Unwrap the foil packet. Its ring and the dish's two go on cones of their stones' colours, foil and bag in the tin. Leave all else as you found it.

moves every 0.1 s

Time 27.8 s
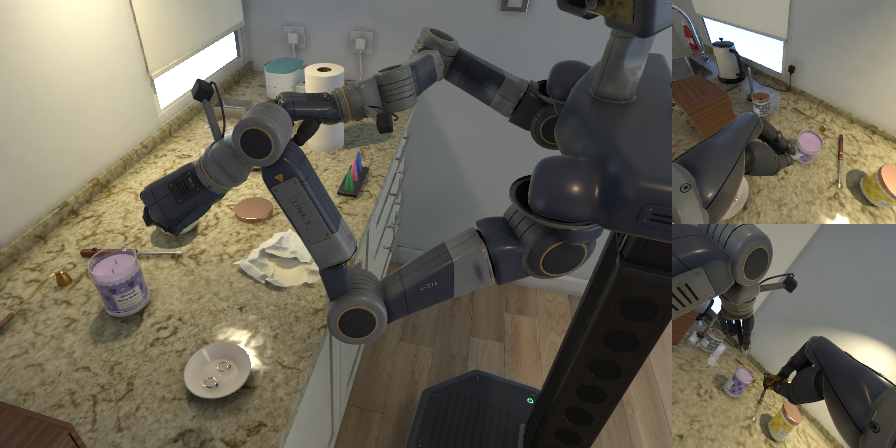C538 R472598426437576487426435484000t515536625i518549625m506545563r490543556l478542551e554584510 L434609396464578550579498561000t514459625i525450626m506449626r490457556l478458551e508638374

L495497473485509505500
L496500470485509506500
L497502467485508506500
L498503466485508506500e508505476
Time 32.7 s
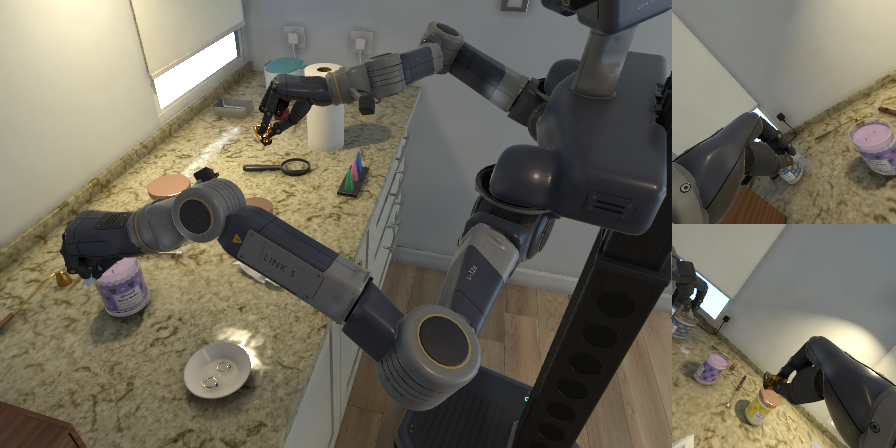C538 R467598447436576494424435492000t515536625i518549625m506545563r490543556l478542551e559585522 L414615371452588505587548491000t514459625i524451625m506449626r490457556l478458551e526610330

B524490444
B527489438
B529487433
B531486428
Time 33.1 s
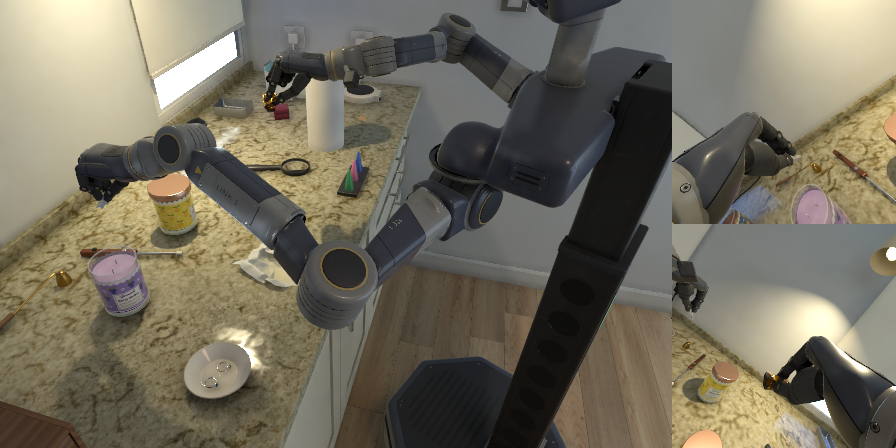C538 R466598490436576508424435509000t515536625i518549625m506545563r490543556l478542551e570585541 L398615427455588515583548472000t514459625i524451625m506449626r490457556l478458551e501610359

B532486425
B533485423
B534485421
B534485421
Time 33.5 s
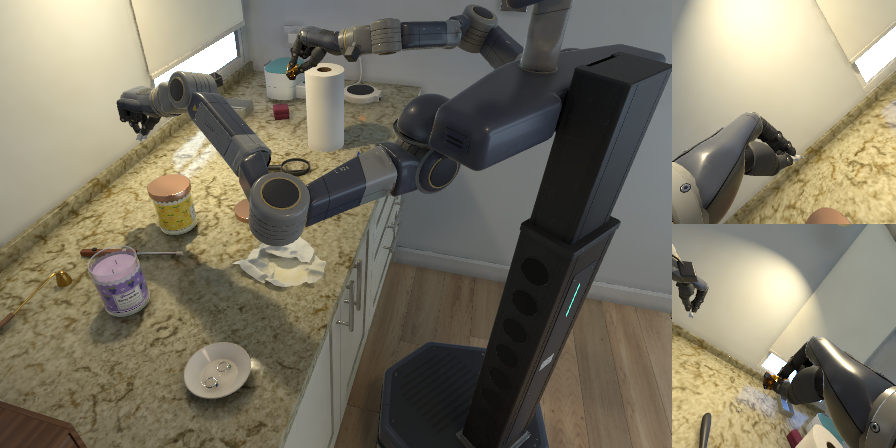C538 R476598537440576523429435527000t515536625i518549625m506545563r490543556l478542551e589585561 L394615493460588526574548453000t514459625i524451625m506449626r490457556l478458551e478610400

B533485422
B533485423
B532486426
B530487430
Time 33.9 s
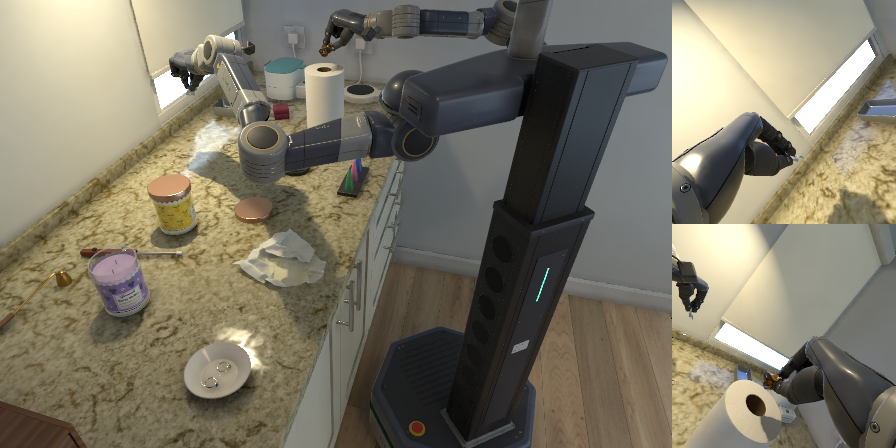C538 R494598574446576535436435541000t515536625i518549625m506545563r490543556l478542551e612585576 L405615548466588533563548438000t514459625i524451625m506449626r490457556l478458551e466610446

B528488434
B526489439
B524490445
B521491452
